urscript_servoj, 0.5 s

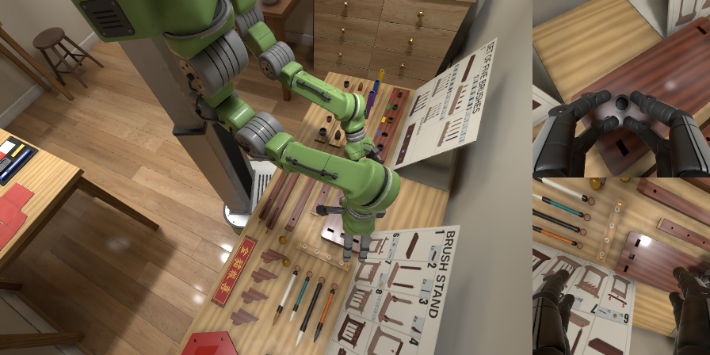R joints 39 -25 92 48 115 153 -14, 383 -446 178, 0 0 -100, 0 100 0, 126, tips 18 -74 147, 18 74 147, -18 74 147, -18 -74 147. L joints -44 -7 53 49 30 -74 94, 465 -221 41, 29 -47 -84, -86 -52 0, 24, tips 19 19 147, 18 -21 147, -18 -11 144, -18 11 144. Torso joints 727. Base. Camera 279 -664 866, -16 47 -87, 99 7 -15
servoj([0.6874, -0.4362, 1.6036, 0.8360, 2.0152, 2.6731, -0.2423]) # right
rq_move(0) # right
set_thumb([0.018, -0.074, 0.147]) # right
set_index([0.018, 0.074, 0.147]) # right
set_middle([-0.018, 0.074, 0.147]) # right
set_ring([-0.018, -0.074, 0.147]) # right
servoj([-0.7661, -0.1226, 0.9231, 0.8545, 0.5154, -1.2877, 1.6360]) # left
rq_move(207) # left
set_thumb([0.019, 0.019, 0.147]) # left
set_index([0.018, -0.021, 0.147]) # left
set_middle([-0.018, -0.011, 0.144]) # left
set_ring([-0.018, 0.011, 0.144]) # left
set_torso([0.727])
set_base([0.000, 0.000, 0.0000])

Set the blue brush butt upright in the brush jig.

servoj([0.6877, -0.4354, 1.6029, 0.8357, 2.0156, 2.6727, -0.2423]) # right
servoj([-0.7846, 0.0009, 0.9422, 0.7200, 0.5307, -1.4906, 1.7486]) # left
rq_move(172) # left
set_thumb([0.019, 0.028, 0.147]) # left
set_index([0.018, -0.029, 0.146]) # left
set_middle([-0.018, -0.028, 0.146]) # left
set_ring([-0.018, 0.028, 0.146]) # left
set_base([0.000, 0.000, 0.0002])
